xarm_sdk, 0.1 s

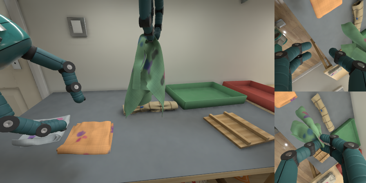R 497 -61 310, 34 -15 -93, 85 -37 38, 0, tips 0 -6 143, 12 8 145, -12 7 145. L 366 99 196, 22 -48 -85, 82 -39 42, 36, tips 0 27 146, 12 -26 147, -12 -26 146. Base. Head -4 24. Camera 200 -7 296, 91 -6 -41, -7 -100 0
right.set_servo_cartesian([496.7, -60.7, 310.2, 157.9, 0.1, 66.2])
right.set_gripper_position(0)
right.move_thumb(0.0, -6.3, 142.6)
right.move_index(11.5, 7.6, 145.3)
right.move_middle(-11.5, 7.3, 144.7)
left.set_servo_cartesian([365.5, 99.4, 196.0, 153.5, 17.9, 55.9])
left.set_gripper_position(240)
left.move_thumb(0.0, 26.8, 145.8)
left.move_index(11.5, -25.7, 146.6)
left.move_middle(-11.5, -26.1, 146.4)
base.move(0.0, 0.0, 0.0)
head.move(-4.0, 24.0)

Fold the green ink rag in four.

right.set_servo_cartesian([499.5, -62.1, 309.2, 157.9, 0.1, 62.7])
right.move_thumb(0.0, 7.6, 135.2)
right.move_index(11.5, -4.9, 139.4)
right.move_middle(-11.5, -4.4, 139.2)
left.set_servo_cartesian([370.7, 99.5, 196.4, 148.6, 15.9, 47.5])
left.set_gripper_position(239)
left.move_thumb(0.0, 26.9, 145.7)
left.move_index(11.5, -25.8, 146.5)
left.move_middle(-11.5, -26.2, 146.3)
base.move(0.1, 0.2, 0.0)
